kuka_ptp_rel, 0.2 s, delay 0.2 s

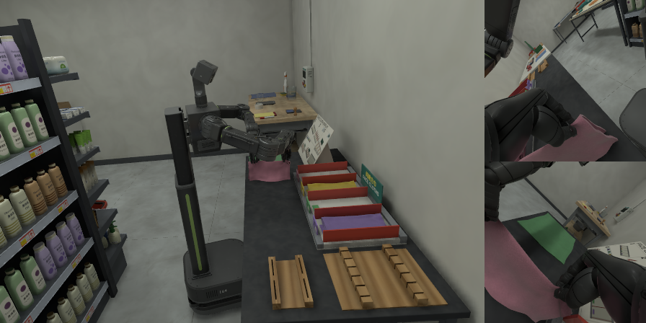R joints 69 48 -83 107 89 -49 -24, 475 -88 118, 1 3 -100, 24 97 3, 0, tips 13 26 104, 17 38 104, 3 36 104, -11 38 102, -23 40 92. L joints 79 31 -101 126 77 -44 -8, 298 -43 120, -1 -3 -100, 23 97 -3, 1, tips 14 -26 104, 18 -40 105, 3 -39 106, -11 -38 103, -24 -40 92. Torso joints 745. Base. Camera -75 -1665 782, 17 91 -37, 97 -22 -10

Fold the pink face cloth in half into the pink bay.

R: PTP_REL {A1 2.62, A2 0.52, A3 1.62, A4 -0.10, A5 2.94, A6 -2.89, A7 -0.23}
L: PTP_REL {A1 2.84, A2 -0.93, A3 2.79, A4 -0.53, A5 4.64, A6 -1.75, A7 -0.03}
L: GRIP(0.0)
